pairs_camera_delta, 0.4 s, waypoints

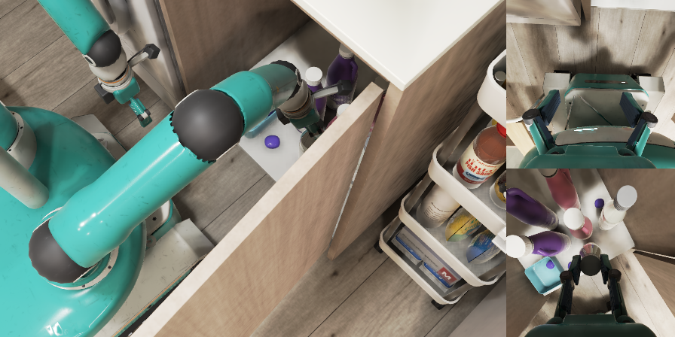R 133 -92 1200, 36 26 89, 25 90 -37, 32. L -267 -135 1244, 4 37 93, 68 67 -30, 96. Camera 1432, -4 -37 -93

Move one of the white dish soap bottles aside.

R: position x=-19 y=-21 z=+27 rotation rx=+0.2 ry=+0.0 rz=-0.1 grip=-17 | L: position x=+0 y=+0 z=+0
